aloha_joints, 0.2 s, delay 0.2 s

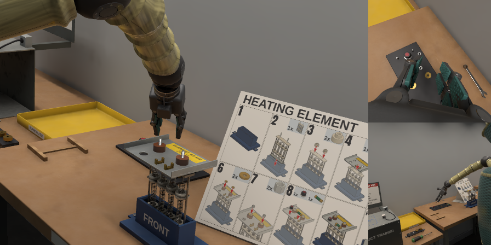R joints 113 18 45 84 123 25 -5, 923 39 93, 35 44 -83, 78 -63 0, 44. Torso joints 594. Camera 169 -1254 646, 49 80 -34, 86 -50 9
[1.979, 0.314, 0.793, 1.473, 2.155, 0.435, -0.083, 0.40, 0.594]

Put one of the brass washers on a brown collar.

[2.080, 0.350, 0.764, 1.606, 2.130, 0.419, -0.015, 0.59, 0.594]
